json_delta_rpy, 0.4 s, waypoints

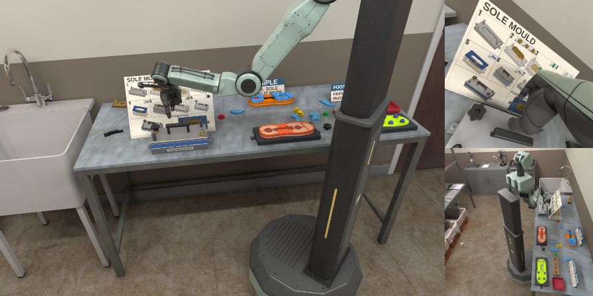R 655 214 153, 0 2 -100, 55 -84 -2, 31, tips 19 22 148, 20 91 150, 8 52 89, -13 48 79. Base. Camera -354 1068 825, 53 -63 -57, -79 -62 -4

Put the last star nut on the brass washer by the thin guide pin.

{"arm": {"position": {"x": -72.4, "y": -124.2, "z": 17.9}, "rotation": {"roll": 1.8, "pitch": 0.7, "yaw": 2.3}, "thumb": {"thumb_x": 0.1, "thumb_y": -0.2, "thumb_z": 0.0}, "index": {"index_x": -0.5, "index_y": -0.6, "index_z": 0.0}, "middle": {"middle_x": -0.1, "middle_y": 0.1, "middle_z": 0.1}, "ring": {"ring_x": 0.0, "ring_y": 0.1, "ring_z": -0.2}}, "base": {"forward": -0.1, "left": 0.0, "turn_left": 0.0}}
